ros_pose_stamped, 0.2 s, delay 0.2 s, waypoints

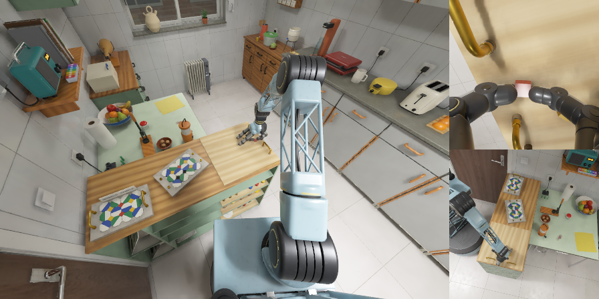R 788 -56 22, 0 0 -100, -12 99 0, 13, tips 0 -21 158, 30 121 160, 0 16 161, -30 122 159. Base. Camera 15 200 908, 62 -3 -79, -4 -100 0
pose: {position: {x: 0.7879, y: -0.0556, z: 0.0225}, orientation: {x: -0.058, y: 0.998, z: 0.002, w: 0.002}}
gripper: {position: 0.0134}
thumb: {thumb_x: 0.0000, thumb_y: -0.0209, thumb_z: 0.1581}
index: {index_x: 0.0303, index_y: 0.1210, index_z: 0.1603}
middle: {middle_x: 0.0000, middle_y: 0.0157, middle_z: 0.1605}
ring: {ring_x: -0.0303, ring_y: 0.1223, ring_z: 0.1588}
base: {forward: 0.0000, left: 0.0000, turn_left: 0.000}

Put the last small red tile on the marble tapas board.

pose: {position: {x: 0.7886, y: -0.0547, z: 0.0228}, orientation: {x: -0.058, y: 0.998, z: 0.002, w: 0.002}}
gripper: {position: 0.0000}
thumb: {thumb_x: 0.0000, thumb_y: -0.0186, thumb_z: 0.1573}
index: {index_x: 0.0303, index_y: 0.1180, index_z: 0.1623}
middle: {middle_x: 0.0000, middle_y: 0.0127, middle_z: 0.1592}
ring: {ring_x: -0.0303, ring_y: 0.1127, ring_z: 0.1657}
